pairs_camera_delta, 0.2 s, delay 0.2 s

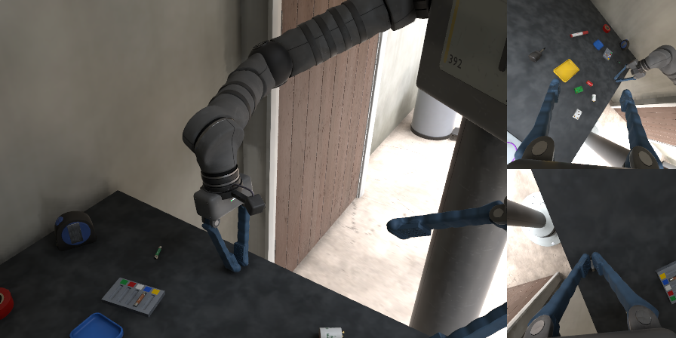R -32 169 898, 13 89 43, -68 40 -61, 4. L 165 123 511, -68 42 60, 3 -81 59, 124. Camera 647, 0 -84 -54

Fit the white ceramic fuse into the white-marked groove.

R: position x=+0 y=-17 z=-11 rotation rx=-0.1 ry=+0.1 rz=+0.0 grip=+1 | L: position x=+0 y=+0 z=+0
